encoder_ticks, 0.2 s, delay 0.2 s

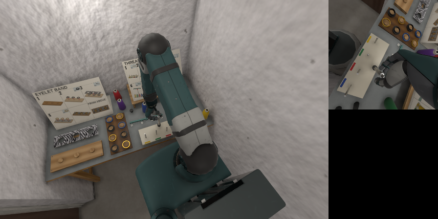R joints 0 56 114 10 -70, 437 -25 152, -21 -56 -80, 28 75 -60, 27, tips 15 26 124, 21 67 126, 4 68 125. Torso joints 865. Base. Camera 1 143 1021, 46 -23 -86, -44 -90 0
2047,2681,3345,2163,1256,27,15,26,124,21,67,126,4,68,125,865,0,0,2048

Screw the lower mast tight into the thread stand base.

2030,2665,3421,2103,646,27,15,26,124,21,68,126,4,68,125,865,0,0,2048
